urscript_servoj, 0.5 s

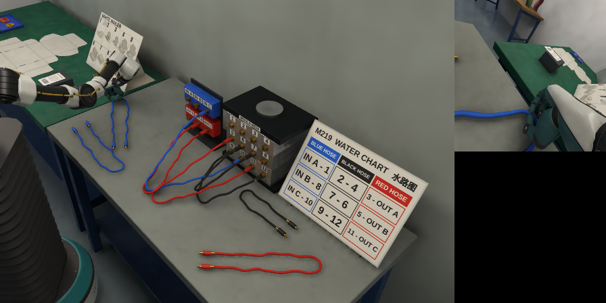R joints 46 31 51 59 -94 -79, 535 -414 855, -3 2 -100, 44 90 0, 0, tips 18 37 107, 19 55 108, 6 44 64, -10 41 57, -22 41 52. Torso joints 363. Base. Camera -1271 -858 2010, 77 -4 -64, -5 -100 1
servoj([0.7942, 0.5467, 0.8866, 1.0333, -1.6475, -1.3701])
rq_move(255)
set_thumb([0.018, 0.037, 0.107])
set_index([0.019, 0.055, 0.108])
set_middle([0.006, 0.044, 0.064])
set_ring([-0.010, 0.041, 0.057])
set_little([-0.022, 0.041, 0.052])
set_torso([0.363])
set_base([0.000, 0.000, 0.0000])

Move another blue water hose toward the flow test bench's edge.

servoj([0.7725, 0.6874, 1.1672, 1.3090, -1.7704, -1.1331])
rq_move(254)
set_thumb([0.020, 0.055, 0.095])
set_index([0.022, 0.038, 0.097])
set_middle([0.006, 0.045, 0.063])
set_ring([-0.011, 0.043, 0.055])
set_little([-0.021, 0.042, 0.051])
set_base([0.000, 0.000, 0.0003])
